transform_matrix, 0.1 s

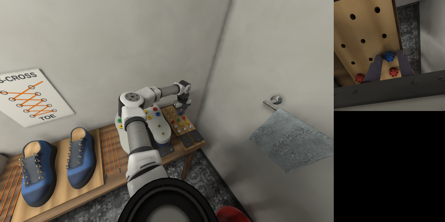R 839 -86 14, 0 0 -100, 44 -90 0, 33. Base. Camera 251 2 640, 70 1 -72, 2 -100 0
matrix: 0.896 0.444 0.003 0.839 0.444 -0.896 0.002 -0.086 0.003 -0.001 -1.000 0.014; gripper: 0.033
base: 0.000 0.000 0.000

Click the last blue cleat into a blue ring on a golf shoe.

gripper: 0.000
